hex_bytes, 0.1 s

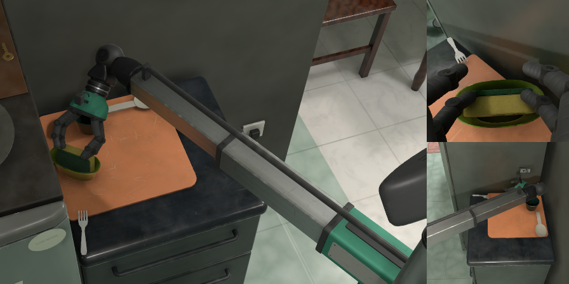R -252 1424 1021, -34 57 -75, -91 0 41, 60, tips 18 -40 147, 18 36 146, -18 35 146, -18 -35 146. Camera 1534, 6 80 60, 100 -7 0

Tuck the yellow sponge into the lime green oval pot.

7D67FA8247F57C57F37FF800800800800800800800800800800800800
